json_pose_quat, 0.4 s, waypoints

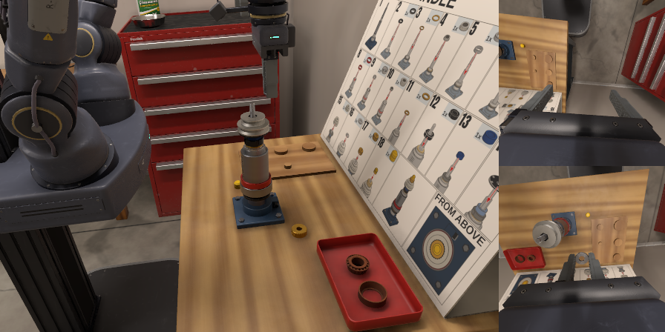R 459 -158 241, 0 0 -100, 1 100 0, 25. L 452 185 342, 0 0 -100, 0 100 0, 110. Base. Camera 337 -831 481, 9 85 -52, 99 -14 -5
{"right": {"position": [0.459, -0.158, 0.241], "rotation": [0.002, 0.005, 1.000, 0.001], "gripper": 0.025}, "left": {"position": [0.452, 0.185, 0.342], "rotation": [0.001, 0.000, -1.000, 0.000], "gripper": 0.110}, "base": [0.000, 0.000, 0.000]}

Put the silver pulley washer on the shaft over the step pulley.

{"right": {"position": [0.424, -0.211, 0.283], "rotation": [0.000, 0.005, 1.000, 0.000], "gripper": 0.000}, "left": {"position": [0.451, 0.185, 0.342], "rotation": [0.000, 0.000, -1.000, 0.000]}}
